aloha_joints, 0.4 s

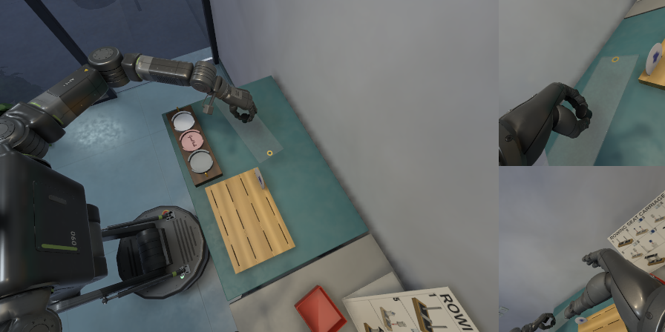R joints 22 59 28 111 -87 61 -109, 462 -370 427, 41 90 -13, 91 -41 0, 96, tips 15 -12 123, 21 106 124, 4 106 125, -13 107 122, -28 104 102. L joints 82 45 -78 81 72 -52 14, 632 220 126, 7 -2 -100, -91 41 -7, 15, tips 15 -33 123, 24 -64 125, 6 -62 124, -10 -41 57, -21 -41 52. Torso joints 271. Base. Camera 472 -249 840, 13 36 -92, 93 -37 -1
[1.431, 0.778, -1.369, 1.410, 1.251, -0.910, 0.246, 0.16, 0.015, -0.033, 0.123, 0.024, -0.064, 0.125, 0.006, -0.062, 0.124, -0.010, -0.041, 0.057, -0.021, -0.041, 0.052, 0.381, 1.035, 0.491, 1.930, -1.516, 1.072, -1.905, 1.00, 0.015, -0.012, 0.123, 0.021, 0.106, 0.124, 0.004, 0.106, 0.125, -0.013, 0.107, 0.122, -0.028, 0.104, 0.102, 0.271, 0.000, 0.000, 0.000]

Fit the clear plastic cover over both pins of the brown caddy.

[1.428, 1.041, -1.370, 1.810, 1.258, -0.941, 0.340, 0.00, 0.017, -0.056, 0.115, 0.022, -0.051, 0.121, 0.006, -0.049, 0.119, -0.010, -0.042, 0.056, -0.021, -0.042, 0.051, 0.382, 1.035, 0.489, 1.929, -1.517, 1.071, -1.905, 1.00, 0.015, -0.012, 0.123, 0.021, 0.106, 0.124, 0.004, 0.106, 0.125, -0.013, 0.107, 0.122, -0.028, 0.104, 0.102, 0.272, 0.000, 0.000, 0.000]
